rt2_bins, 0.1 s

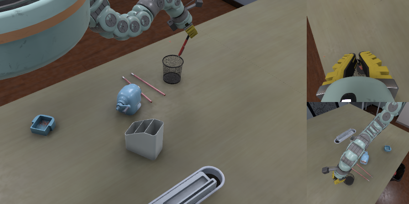R 682 -182 233, 46 -32 -82, -63 -78 -5, 5. Camera -416 -617 946, 64 35 -69, 49 -87 1

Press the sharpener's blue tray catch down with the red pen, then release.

0 126 129 129 127 131 128 255
